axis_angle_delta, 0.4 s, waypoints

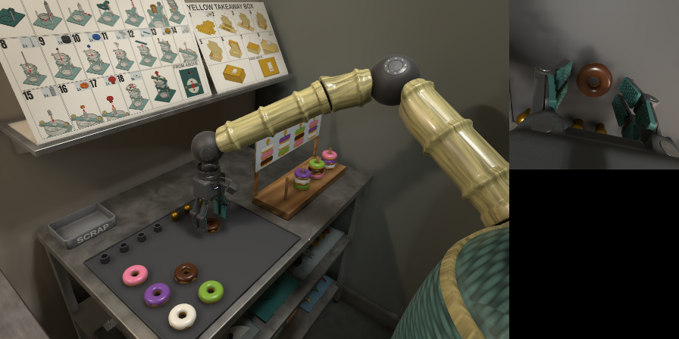R 753 142 45, -1 0 -100, -37 93 0, 74. Base. Camera 30 417 647, 75 -44 -49, -48 -87 4

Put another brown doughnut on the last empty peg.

position: 0.0 0.0 -1.7
base: 0.0 0.0 0.0
